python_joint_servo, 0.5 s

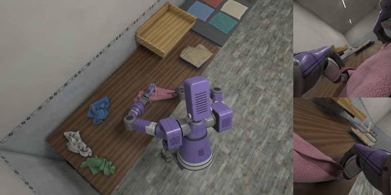R joints 78 36 -82 118 15 -102 102, 469 -119 23, 8 -5 -100, 88 -46 9, 17, tips 15 31 124, 21 63 125, 4 62 126, -12 64 122. L joints 84 53 -95 91 67 21 1, 570 104 53, 49 -51 -71, -49 51 -71, 24, tips 15 -27 124, 21 -67 125, 4 -66 125, -12 -66 122. Torso joints 424. Base. Camera -143 447 1583, 38 -14 -91, -31 -95 2
right.servo_j([1.363, 0.633, -1.436, 2.060, 0.255, -1.779, 1.789])
right.gripper.move(0.017)
right.move_thumb(0.015, 0.031, 0.124)
right.move_index(0.021, 0.063, 0.125)
right.move_middle(0.004, 0.062, 0.126)
right.move_ring(-0.012, 0.064, 0.122)
left.servo_j([1.466, 0.918, -1.659, 1.593, 1.161, 0.374, 0.009])
left.gripper.move(0.024)
left.move_thumb(0.015, -0.027, 0.124)
left.move_index(0.021, -0.067, 0.125)
left.move_middle(0.004, -0.066, 0.125)
left.move_ring(-0.012, -0.066, 0.122)
torso.move(0.424)
base.move(0.000, 0.000, 0.000)

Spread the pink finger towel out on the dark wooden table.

right.gripper.move(0.000)
right.move_thumb(0.015, 0.038, 0.124)
right.move_index(0.021, 0.052, 0.126)
right.move_middle(0.004, 0.051, 0.126)
right.move_ring(-0.012, 0.054, 0.122)
left.gripper.move(0.010)
left.move_thumb(0.015, -0.034, 0.124)
left.move_index(0.021, -0.059, 0.125)
left.move_middle(0.004, -0.056, 0.125)
left.move_ring(-0.012, -0.054, 0.122)
